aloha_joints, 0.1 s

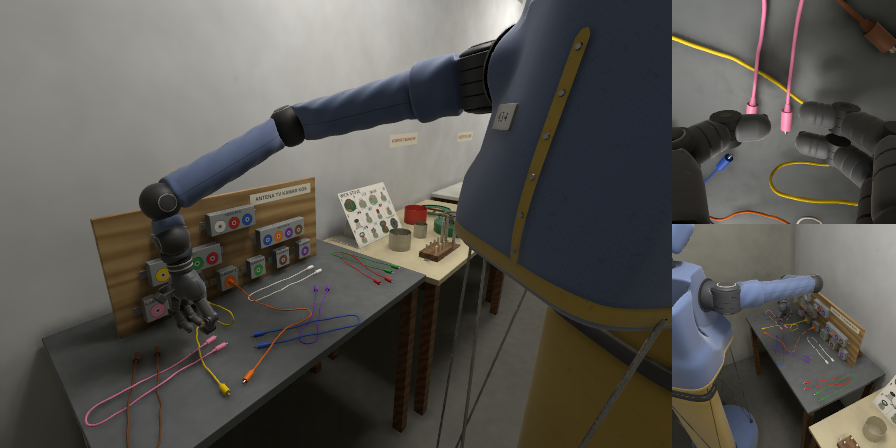R joints 77 42 -102 84 -73 -3 170, 767 -339 62, -11 0 -99, 78 -62 -9, 22, tips 0 -23 158, 15 22 160, -15 22 160. Torso joints 881. Base. Camera 501 462 610, -13 -94 -31, -99 13 0
[1.352, 0.740, -1.788, 1.466, -1.273, -0.050, 2.973, 0.15, 0.000, -0.023, 0.158, 0.015, 0.022, 0.160, -0.015, 0.022, 0.160, 0.881, 0.000, 0.000, 0.000]

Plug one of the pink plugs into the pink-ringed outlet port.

[1.314, 0.737, -1.769, 1.443, -1.253, -0.067, 3.003, 0.14, 0.000, -0.024, 0.158, 0.015, 0.022, 0.160, -0.015, 0.021, 0.160, 0.881, 0.000, 0.000, 0.000]
